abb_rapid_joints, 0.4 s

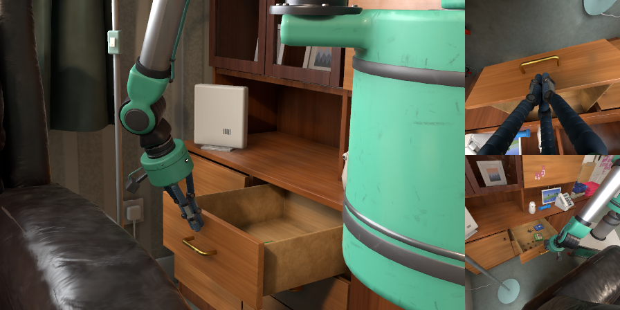R joints -50 60 38 57 -45 37 105, 609 497 105, 30 -31 -90, 30 93 -21, 2. Torso joints 110. Camera -642 167 574, 95 19 -23, 20 -98 2
MoveAbsJ [-50.2,59.9,37.7,57.0,-45.1,37.1,105.0], vmax, fine, tool0;
g_MoveTo 1.8;
Set_torso [109.9];

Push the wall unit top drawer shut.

MoveAbsJ [-45.6,60.3,39.3,55.2,-53.1,38.9,107.3], vmax, fine, tool0;
g_MoveTo 0.0;
